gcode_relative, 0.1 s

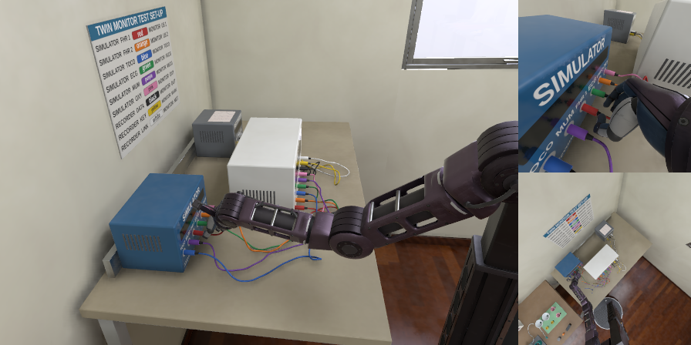R 4 -771 52, 20 -51 -84, -96 -28 -6, 7, tips 15 26 91, 15 53 92, 5 37 62, -8 34 55, -18 33 50. Base. Camera 628 -305 666, -78 -37 -49, -41 91 -4

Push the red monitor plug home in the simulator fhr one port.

G91 G1 X0.3 Y-0.1 Z-4.9 A0.0 B0.0 C0.0 S6.7
